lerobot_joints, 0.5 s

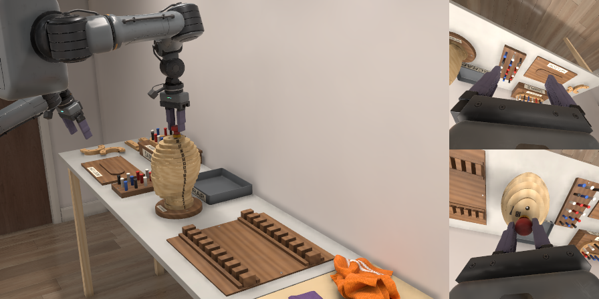R joints 93 11 -110 82 -71 6 152, 512 -50 300, 0 -1 -100, -15 99 -1, 34. L joints -23 1 2 137 33 -94 -33, 337 300 260, 34 0 -94, 0 100 0, 94. Torso joints 610. Base. Camera -686 -1546 818, 66 69 -30, 72 -70 -4
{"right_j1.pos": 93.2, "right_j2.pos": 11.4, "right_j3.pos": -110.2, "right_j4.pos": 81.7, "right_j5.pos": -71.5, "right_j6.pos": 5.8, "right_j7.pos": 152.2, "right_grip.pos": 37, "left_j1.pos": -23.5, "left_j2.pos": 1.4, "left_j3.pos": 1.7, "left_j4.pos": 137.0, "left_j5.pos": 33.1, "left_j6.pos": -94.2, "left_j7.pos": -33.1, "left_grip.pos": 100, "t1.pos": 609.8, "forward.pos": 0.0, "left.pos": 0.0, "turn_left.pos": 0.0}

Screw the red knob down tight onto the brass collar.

{"right_j1.pos": 92.8, "right_j2.pos": 11.6, "right_j3.pos": -109.5, "right_j4.pos": 81.6, "right_j5.pos": -71.9, "right_j6.pos": 5.8, "right_j7.pos": 154.9, "right_grip.pos": 60, "left_j1.pos": -23.5, "left_j2.pos": 1.5, "left_j3.pos": 1.8, "left_j4.pos": 137.0, "left_j5.pos": 33.1, "left_j6.pos": -94.2, "left_j7.pos": -33.1, "left_grip.pos": 100, "t1.pos": 609.8, "forward.pos": 0.0, "left.pos": 0.0, "turn_left.pos": 0.0}
